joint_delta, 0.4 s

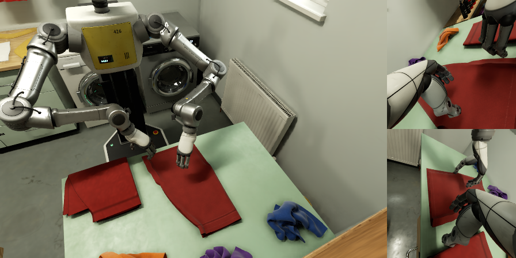R joints 66 41 -84 117 46 -60 46, 550 -6 903, -8 -15 -99, 61 77 -16, 69, tips 12 8 134, 25 93 135, 7 94 135, -11 94 132. L joints 45 47 -55 106 49 -62 26, 657 165 897, -6 6 -100, -80 59 8, 69, tips 12 -8 134, 24 -93 136, 6 -93 136, -11 -94 131. Torso joints 780. Base. Camera 1178 -53 1748, -59 30 -75, 40 91 5

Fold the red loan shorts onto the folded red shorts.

R492446520410442476609501t500500500i500500500m500500500r500500500 L483502519475453499560499t500500500i500500500m500500500r500500500 B500500500
